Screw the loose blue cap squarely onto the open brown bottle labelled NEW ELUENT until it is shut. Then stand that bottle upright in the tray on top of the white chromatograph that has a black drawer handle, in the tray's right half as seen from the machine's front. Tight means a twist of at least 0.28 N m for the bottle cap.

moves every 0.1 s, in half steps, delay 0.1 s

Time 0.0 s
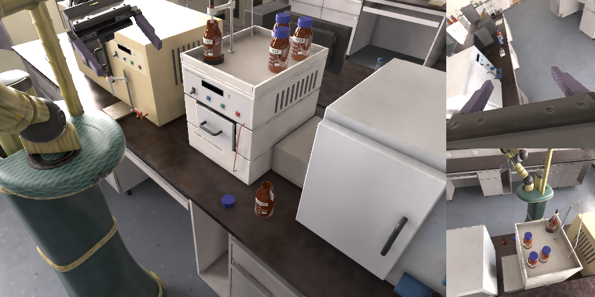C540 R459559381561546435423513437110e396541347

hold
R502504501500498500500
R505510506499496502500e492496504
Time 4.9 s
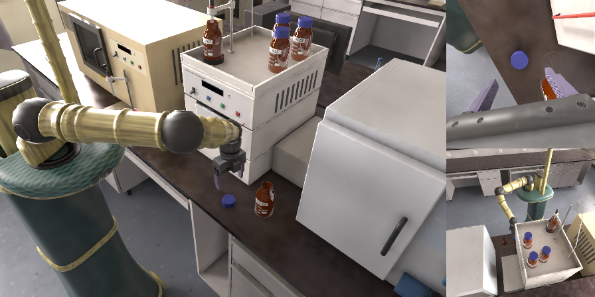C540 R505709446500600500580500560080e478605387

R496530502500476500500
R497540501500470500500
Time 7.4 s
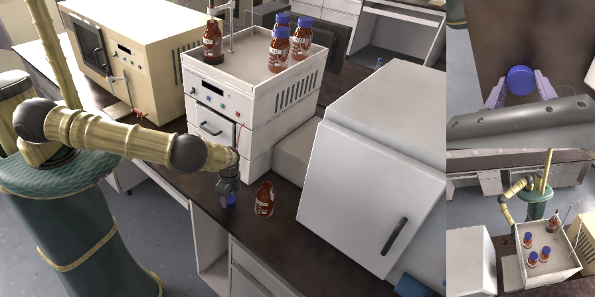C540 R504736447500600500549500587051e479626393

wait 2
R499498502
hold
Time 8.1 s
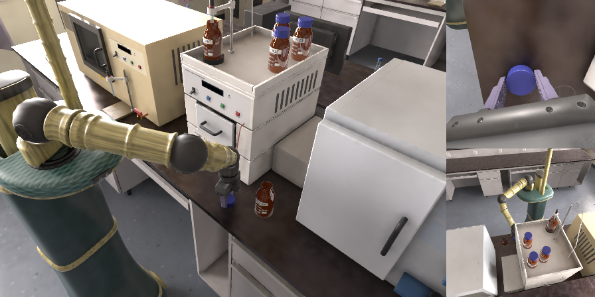C540 R504736447500600500549500587051e479626393

R498476499500486500500
R500456500498476499500
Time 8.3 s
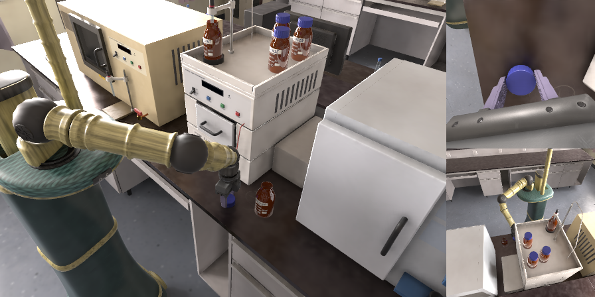C540 R504734447500600500544500590051e479624392

R502438501500464500500
R508422498500452500500
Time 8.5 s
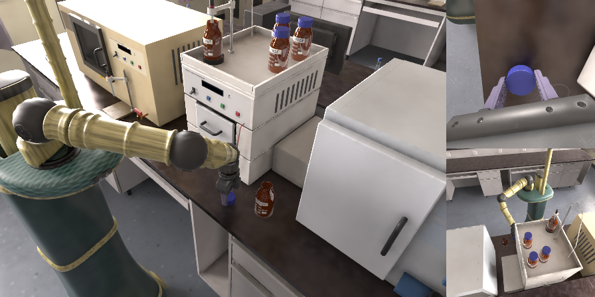C540 R504729447500600500536500593051e479618391

R514416497499444502500
R521418497499440502500e496452485
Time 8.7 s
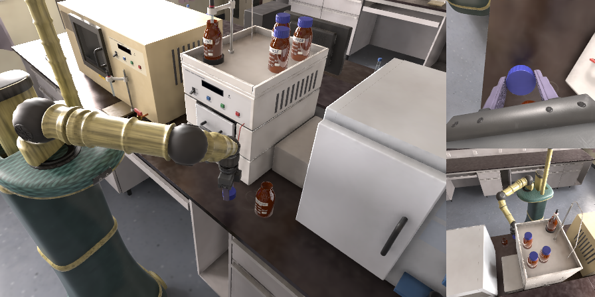C540 R505720447500600500517500598051e479612390

R528422497500440500500e496462488
R533426498500440500500e495466489
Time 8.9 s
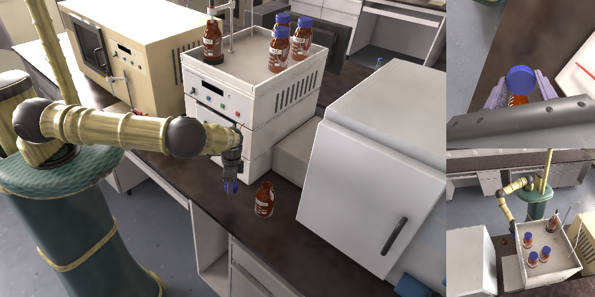C540 R508711446500600500495500600051e478607388

R536428498500438500500
R544440496498438499500
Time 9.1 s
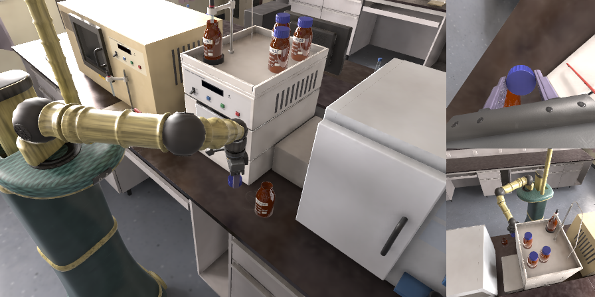C540 R512703446500600500472500596051e478604387

R552458494498440499500
R559476494500444500500
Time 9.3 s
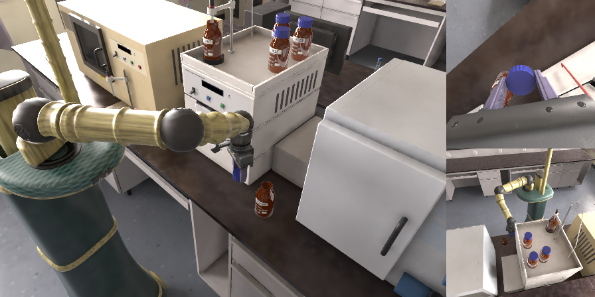C540 R518697445500600500446500584051e478603388

R557488495500452500500
R539496500500466500500e503552499
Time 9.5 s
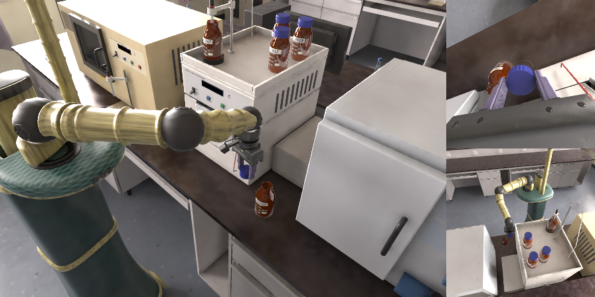C540 R525695445499600500431499573051e479605389

R524498500499480497500
R513502495499492497500
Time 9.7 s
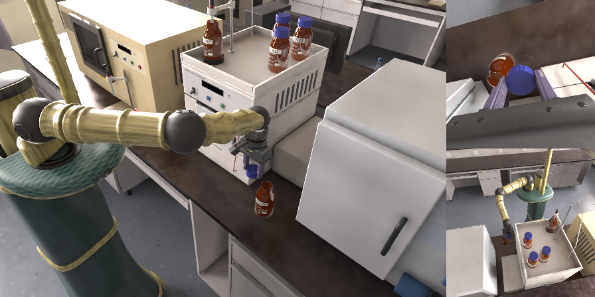C540 R527695445499600500427499568051e479611389

hold
hold
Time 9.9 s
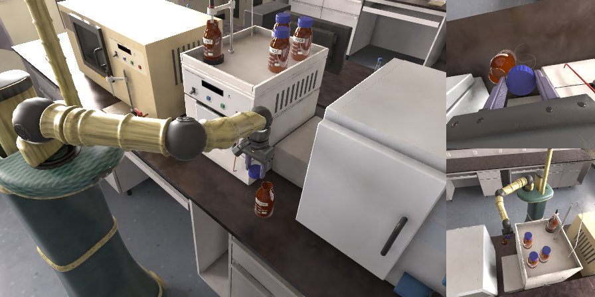C540 R528695444500600500425500566051e479611389

hold
hold
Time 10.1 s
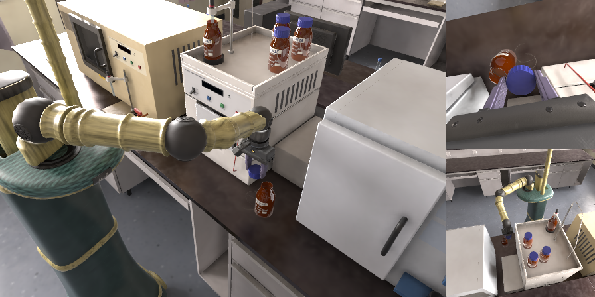C540 R528695444500600500425500566051e479611389

hold
hold
R501498498
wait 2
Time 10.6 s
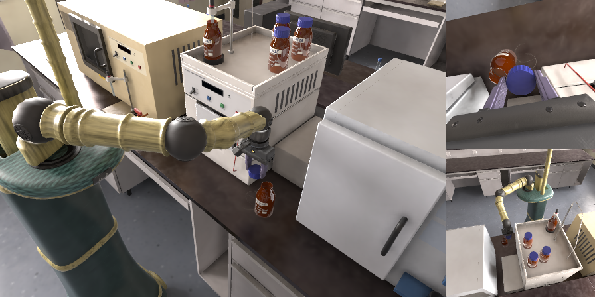C540 R528695444500600500425500566051e479611389

Re496550488
hold
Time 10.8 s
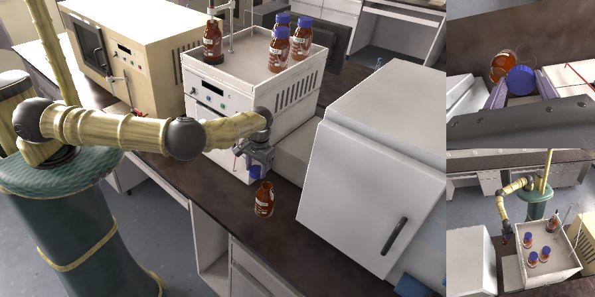C540 R528695444500600500425500566051e478615388

R502502494500502500500
R504500493500504500500
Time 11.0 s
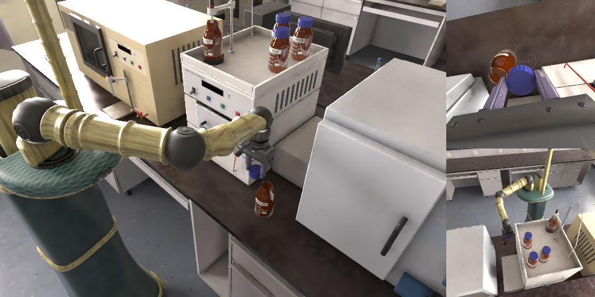C540 R528695444500600500425500566051e478617387

R512504486500510500500
R523504477500516500500
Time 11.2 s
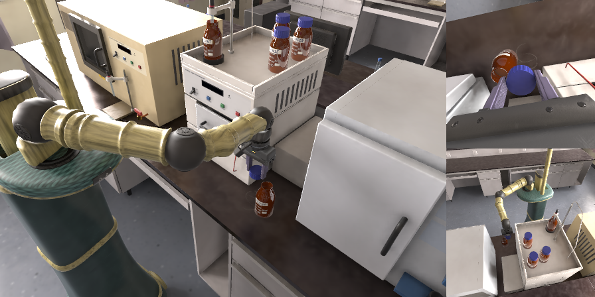C540 R529695443500600500427500568051e478617387

R530506470500520500500
R530510470500522500500
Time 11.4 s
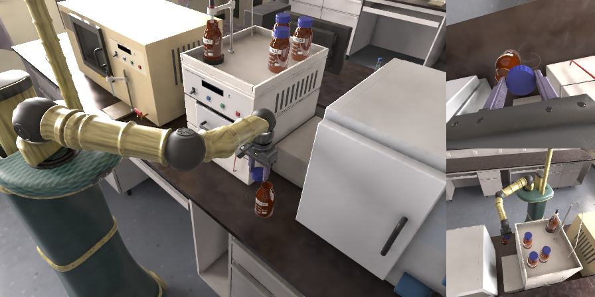C540 R532696440500600500432500573051e478618387

R524514475500518500500
R515518486500510500500
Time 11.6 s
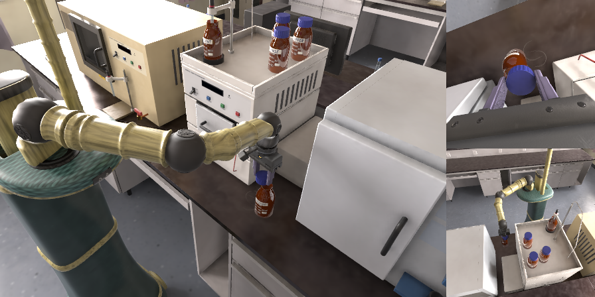C540 R536698436500600500439500579051e478619387

R507522493
R502524497500502500500
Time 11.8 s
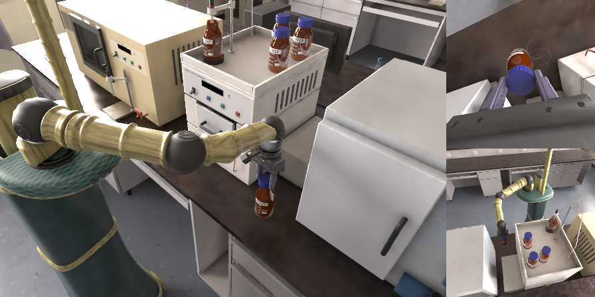C540 R537699435500600500440500580051e478621388

R500522500
R500518500
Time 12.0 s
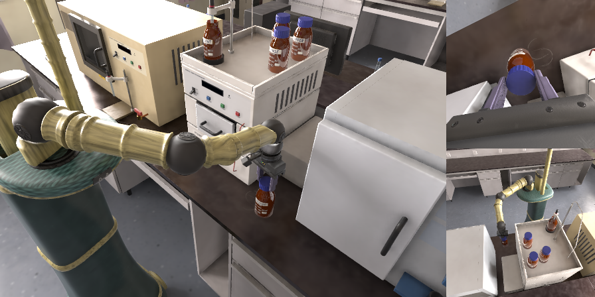C540 R537702435500600500441500580051e478622388

R500512500
R500508500
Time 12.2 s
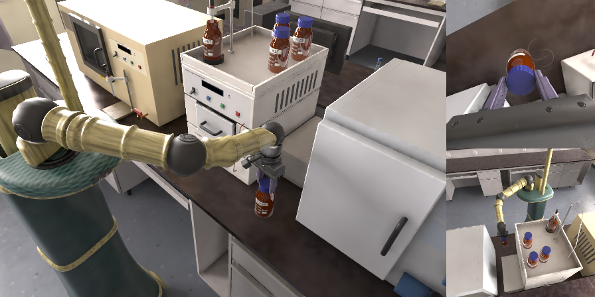C540 R537704435500600500441500580051e478623388

R500506500
R500504500
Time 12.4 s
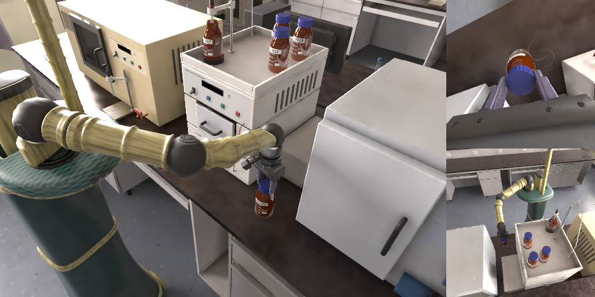C540 R537705435499600500441500580051e478624389

hold
hold
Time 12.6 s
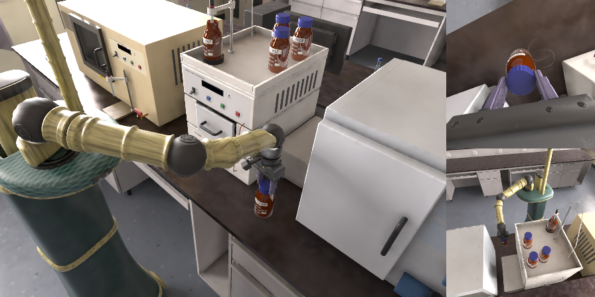C540 R537705435499600500441500580051e478624389

R500508500
R500516500
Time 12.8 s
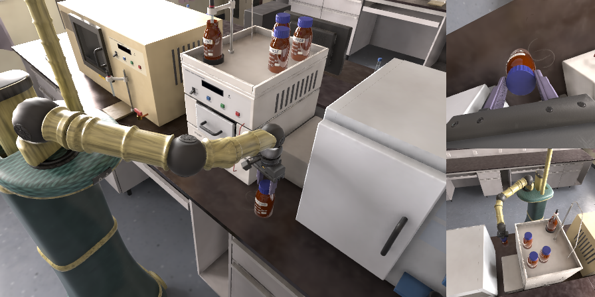C540 R537705435499600500441500580051e478624389

R498520499501510498500
R500526500501522498500
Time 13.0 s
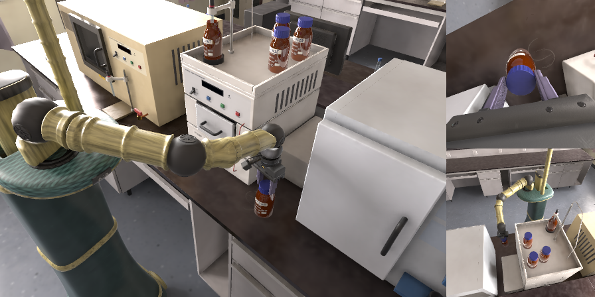C540 R537705435500600500443500582051e478624389

R500526500500542500500
R498528499500562500500
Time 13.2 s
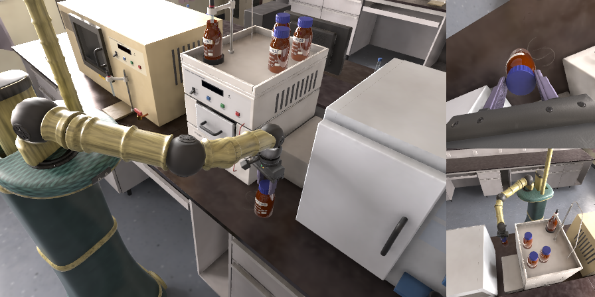C540 R537705435500600501451500587051e478624389

R498528499500584500500
R498528499500600500500
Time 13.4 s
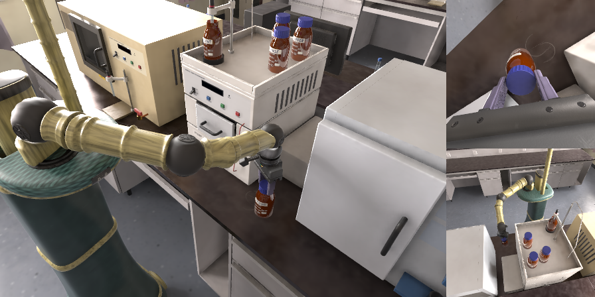C540 R537705435501600500475500597051e478624389

R499528497502606501500
R499530497502606501500e497520498
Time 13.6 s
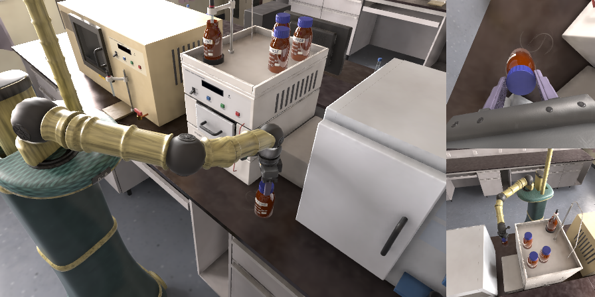C540 R537705436501600500514500599051e478623389

R498530499502606501500e497522498
R498530499502608501500
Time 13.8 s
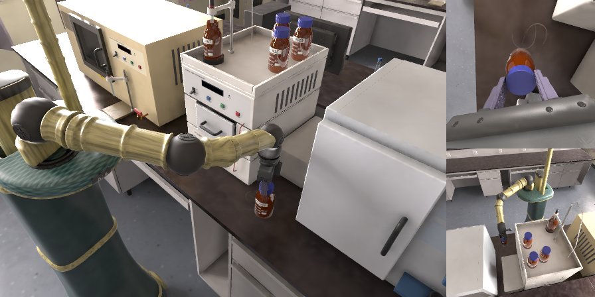C540 R537705435501600500551500586051e478624389

R498530499502608501500
R498530499504608501500
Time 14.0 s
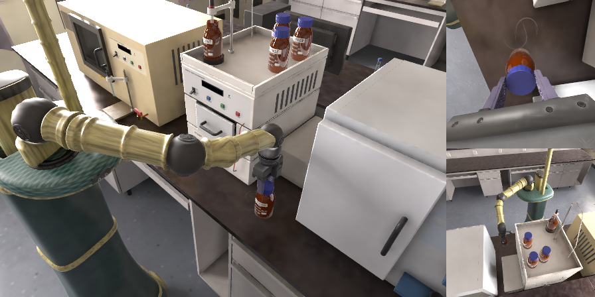C540 R537705435501600499581500559051e478624390

R498532499504606501500
R498532499503608499500
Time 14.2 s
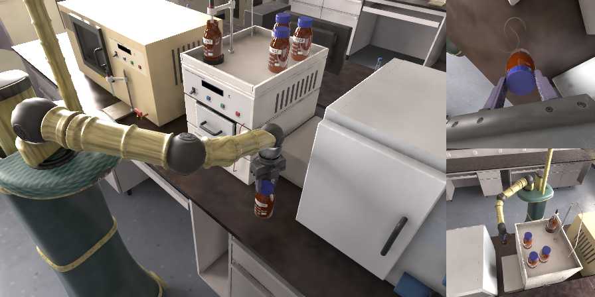C540 R537705435500600500597500523051e478624390

R498534499502608501500
R497534501502606501500
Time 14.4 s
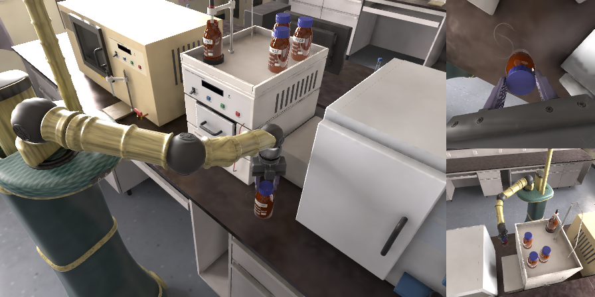C540 R537706435500600500596500473051e479623390

R497534501502606501500e495522497
R496536499502608501500
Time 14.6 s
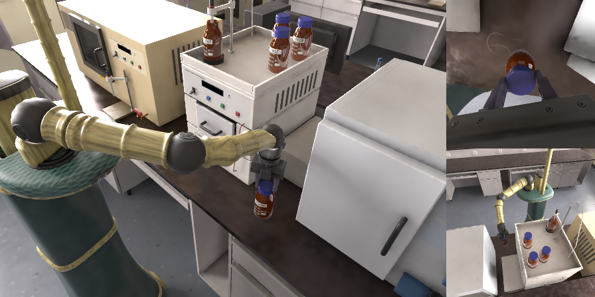C540 R537706435500600499584499446051e478623390

R496536499503608499500
R496536502502608501500
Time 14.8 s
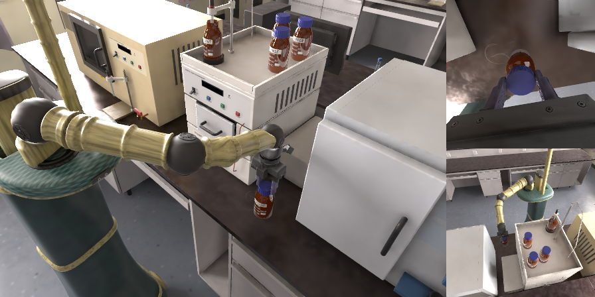C540 R537706435501600500548499412051e478623389

R496538502503608502500
R496538502503608502500
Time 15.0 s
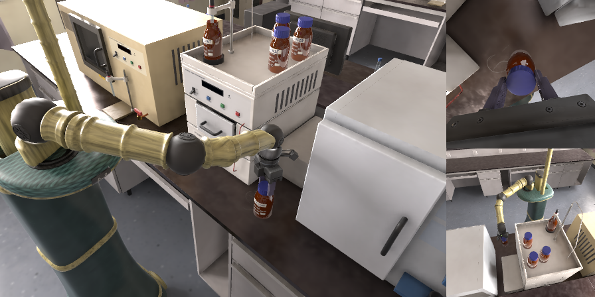C540 R537706435501600499510499400051e479623390

R496540502503608502500
R496540502503606502500
